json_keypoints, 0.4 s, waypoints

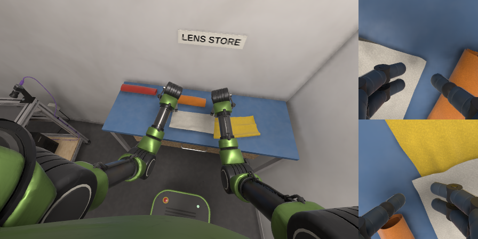R 645 -118 915, 5 0 -100, -96 26 -5, 32, tips 0 -25 146, 12 24 147, -12 24 147. L 639 138 910, 3 0 -100, 97 26 3, 31, tips 0 25 146, 12 -24 147, -12 -24 147. Base. Camera 101 11 1670, 51 9 -86, 17 -99 0
{"right": {"points": [639.2, -117.8, 1034.5, 670.3, -124.7, 915.9, 620.3, -111.1, 913.4], "thumb": [0.0, -25.1, 145.6], "index": [11.5, 23.8, 146.6], "middle": [-11.5, 23.9, 147.0]}, "left": {"points": [635.3, 137.9, 1029.5, 664.0, 144.4, 910.4, 614.3, 131.1, 908.8], "thumb": [0.0, 24.7, 145.7], "index": [11.5, -23.9, 146.7], "middle": [-11.5, -23.8, 146.7]}, "base": [0.0, 0.0, 0.000]}

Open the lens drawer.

{"right": {"points": [638.9, -118.6, 1034.8, 670.4, -125.3, 916.3, 620.6, -111.7, 913.6], "thumb": [0.0, -25.2, 145.5], "index": [11.5, 24.0, 146.5], "middle": [-11.5, 24.0, 146.9]}, "left": {"points": [578.3, 140.6, 1046.0, 629.2, 145.6, 934.4, 586.2, 118.2, 925.6], "thumb": [0.0, 26.6, 145.7], "index": [11.5, -24.0, 146.6], "middle": [-11.5, -23.9, 146.6]}, "base": [0.1, 0.1, 0.000]}
